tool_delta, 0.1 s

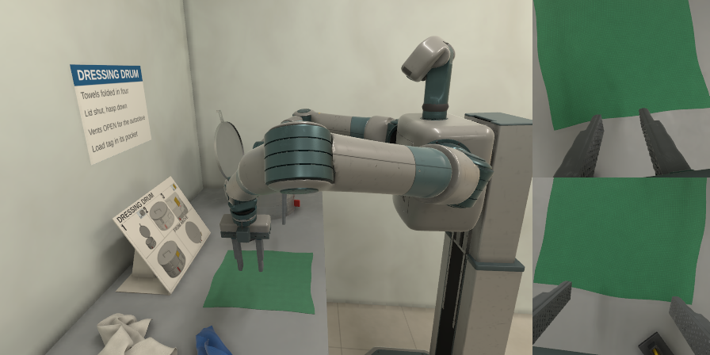R -27 528 1121, -3 98 -21, -99 0 14, 128. L -68 527 823, 3 98 20, 99 0 -14, 48. Base. Camera 667, -1 31 95, 100 4 0

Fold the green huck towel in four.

R496500518500496500460 L496500518500496499500 B500500500
